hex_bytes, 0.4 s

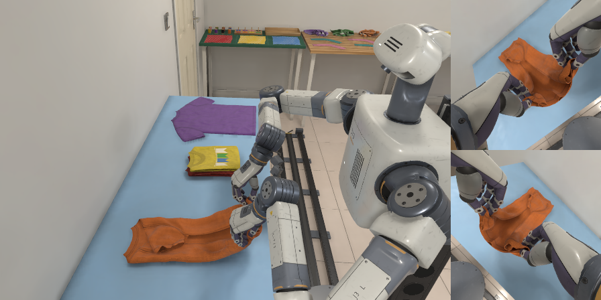R 78 705 775, 19 98 -10, -96 17 -22, 0, tips 16 42 123, 21 57 125, 4 56 125, -13 51 122, -28 53 109. L 71 704 639, 20 98 11, 96 -17 -23, 0, tips 16 -43 122, 21 -57 125, 4 -56 124, -13 -53 122, -28 -55 109. Base. Camera 816, 0 55 84, 100 -1 0

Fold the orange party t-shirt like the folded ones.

80583E6C38E282C81EFFF80080080080080080080080080080080080080080080080C7C26CA71E82A7E5FFF800800800800800800800800800800800800800800800800800800
